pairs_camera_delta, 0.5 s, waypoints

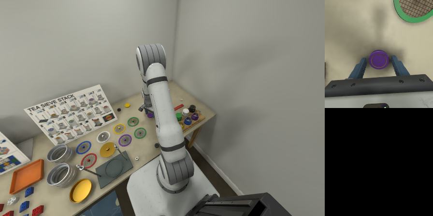R -102 55 914, 0 67 74, -86 -38 34, 62. Base. Head -33 48. Camera 735, 0 -66 -75

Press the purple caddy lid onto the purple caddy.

position x=+0 y=+0 z=+0 rotation rx=+0.0 ry=+0.4 rz=-0.3 grip=-24 | base forward=+0 left=+0 turn_left=+0.0
